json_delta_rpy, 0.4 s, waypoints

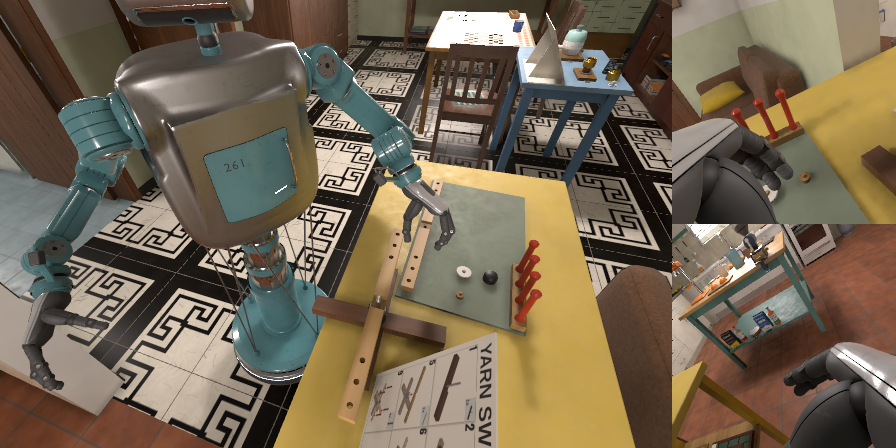R 243 -455 108, 83 44 -35, 35 -89 -30, 96, tips 15 -12 123, 21 106 124, 4 106 125. L 457 234 138, 21 -29 -93, -83 -56 -1, 52, tips 15 -13 125, 21 -80 125, 4 -80 125. Base. Camera 759 -207 678, -60 41 -69, 59 81 -4

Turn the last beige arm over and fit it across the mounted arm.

{"right": {"position": {"x": 0.0, "y": -0.1, "z": -0.1}}, "left": {"position": {"x": -53.2, "y": 102.6, "z": -21.3}, "rotation": {"roll": 1.4, "pitch": 1.5, "yaw": -1.7}, "thumb": {"thumb_x": 0.1, "thumb_y": 0.3, "thumb_z": -0.4}, "index": {"index_x": 0.0, "index_y": 0.3, "index_z": 0.1}, "middle": {"middle_x": 0.0, "middle_y": 0.2, "middle_z": 0.0}}, "base": {"forward": -0.1, "left": 0.0, "turn_left": 0.0}}
